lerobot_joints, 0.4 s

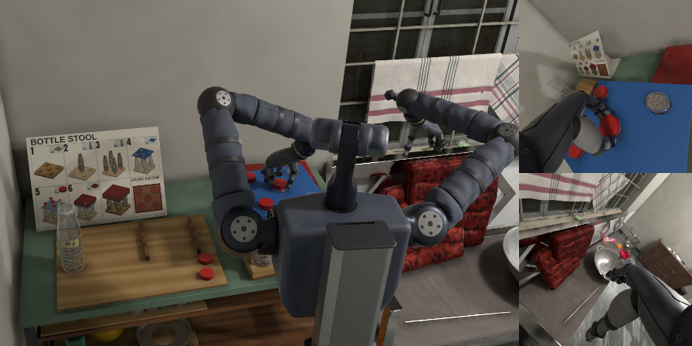R joints 140 54 -131 102 81 -97 104, 522 -397 303, 0 0 -100, 38 -92 0, 96, tips 15 -12 123, 21 106 124, 4 106 125, -12 107 122, -28 104 102. L joints 133 11 -113 112 107 -97 148, 425 67 259, 0 0 -100, -49 -87 0, 34, tips 15 -21 124, 23 -70 125, 6 -70 125, -10 -43 56, -22 -42 51. Torso joints 651. Base. Camera -1090 390 1255, 84 -14 -53, -14 -99 5
{"right_j1.pos": 140.2, "right_j2.pos": 53.7, "right_j3.pos": -130.6, "right_j4.pos": 102.4, "right_j5.pos": 81.3, "right_j6.pos": -97.3, "right_j7.pos": 103.7, "right_grip.pos": 100, "right_thumb_x.pos": 15.2, "right_thumb_y.pos": -12.3, "right_thumb_z.pos": 123.0, "right_index_x.pos": 20.8, "right_index_y.pos": 106.1, "right_index_z.pos": 124.1, "right_middle_x.pos": 4.0, "right_middle_y.pos": 106.2, "right_middle_z.pos": 125.5, "right_ring_x.pos": -12.4, "right_ring_y.pos": 106.6, "right_ring_z.pos": 121.9, "right_little_x.pos": -28.1, "right_little_y.pos": 104.4, "right_little_z.pos": 102.2, "left_j1.pos": 132.5, "left_j2.pos": 10.9, "left_j3.pos": -112.5, "left_j4.pos": 112.0, "left_j5.pos": 106.8, "left_j6.pos": -97.5, "left_j7.pos": 147.9, "left_grip.pos": 36, "left_thumb_x.pos": 14.7, "left_thumb_y.pos": -20.8, "left_thumb_z.pos": 124.2, "left_index_x.pos": 23.4, "left_index_y.pos": -70.3, "left_index_z.pos": 125.4, "left_middle_x.pos": 5.9, "left_middle_y.pos": -70.1, "left_middle_z.pos": 124.8, "left_ring_x.pos": -10.1, "left_ring_y.pos": -43.2, "left_ring_z.pos": 55.5, "left_little_x.pos": -21.9, "left_little_y.pos": -42.0, "left_little_z.pos": 50.9, "t1.pos": 651.2, "forward.pos": 0.0, "left.pos": 0.0, "turn_left.pos": 0.0}

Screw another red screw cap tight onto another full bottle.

{"right_j1.pos": 140.0, "right_j2.pos": 53.5, "right_j3.pos": -130.6, "right_j4.pos": 102.2, "right_j5.pos": 81.3, "right_j6.pos": -97.2, "right_j7.pos": 103.7, "right_grip.pos": 100, "right_thumb_x.pos": 14.9, "right_thumb_y.pos": -12.0, "right_thumb_z.pos": 123.1, "right_index_x.pos": 20.7, "right_index_y.pos": 105.9, "right_index_z.pos": 124.2, "right_middle_x.pos": 4.0, "right_middle_y.pos": 105.9, "right_middle_z.pos": 125.7, "right_ring_x.pos": -12.4, "right_ring_y.pos": 106.7, "right_ring_z.pos": 121.9, "right_little_x.pos": -28.2, "right_little_y.pos": 104.3, "right_little_z.pos": 102.2, "left_j1.pos": 131.6, "left_j2.pos": 10.8, "left_j3.pos": -113.1, "left_j4.pos": 112.5, "left_j5.pos": 105.6, "left_j6.pos": -96.6, "left_j7.pos": 148.3, "left_grip.pos": 21, "left_thumb_x.pos": 17.7, "left_thumb_y.pos": -46.3, "left_thumb_z.pos": 117.1, "left_index_x.pos": 21.5, "left_index_y.pos": -55.9, "left_index_z.pos": 121.5, "left_middle_x.pos": 5.9, "left_middle_y.pos": -60.0, "left_middle_z.pos": 121.6, "left_ring_x.pos": -10.4, "left_ring_y.pos": -42.6, "left_ring_z.pos": 55.7, "left_little_x.pos": -21.5, "left_little_y.pos": -41.9, "left_little_z.pos": 50.9, "t1.pos": 651.1, "forward.pos": -0.1, "left.pos": 0.0, "turn_left.pos": 0.0}
